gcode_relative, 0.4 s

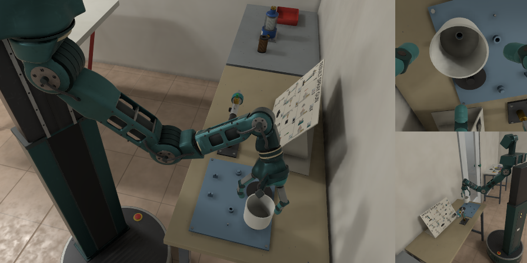R 510 300 983, -1 0 -100, -97 23 1, 106, tips 0 -61 153, 53 30 152, -53 31 153. Base. Camera 718 -205 1735, -49 52 -70, 71 70 2

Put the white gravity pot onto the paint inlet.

G91 G1 X4.1 Y-5.0 Z-1.3 A0.0 B0.0 C0.0 S106.1
